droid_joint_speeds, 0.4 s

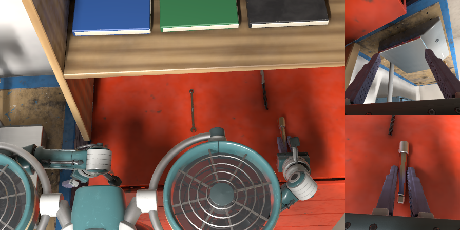R joints 30 15 57 96 28 -95 128, 410 -462 28, 81 0 -59, 0 -100 0, 17. L joints 96 17 -93 111 79 -115 155, 331 128 70, 27 46 -85, -90 43 -5, 80. Torso joints 688. Camera -237 -190 1409, 48 3 -88, -3 -100 -5

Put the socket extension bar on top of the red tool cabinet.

[-0.02, -0.01, 0.02, -0.02, 0.02, 0.03, -0.04, 0.51, 0.00, 0.00, 0.00, 0.00, 0.00, 0.00, 0.00, 0.00, 0.000]
